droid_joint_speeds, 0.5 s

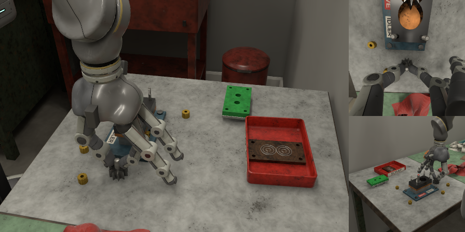R joints 19 35 8 119 -18 32 -18, 515 -98 45, 0 0 -100, 100 10 0, 6, tips 0 -16 176, 30 106 171, 0 14 178, -30 107 170. Torso joints 771. Base. Camera 780 -533 512, -26 75 -60, 95 31 -3

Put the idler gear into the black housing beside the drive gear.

[0.01, -0.17, 0.04, 0.00, -0.01, 0.22, -0.08, 1.00, 0.000, 0.000, 0.000, 0.000, -0.013, 0.006, 0.000, 0.000, 0.000, 0.000, -0.017, 0.008, 0.000, 0.000, 0.000, 0.000]
